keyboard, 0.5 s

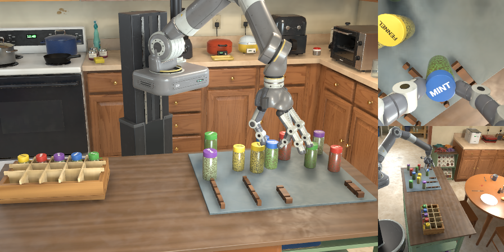R 260 499 1214, 4 100 -3, 82 -5 -57, 33, tips 0 -30 175, 30 106 171, 0 26 178, -30 106 170. Base. Camera 660, 0 35 94, 100 0 0

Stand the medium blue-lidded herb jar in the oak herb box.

> a124 r47 x15 index 0 -9 4 ring 0 -4 2
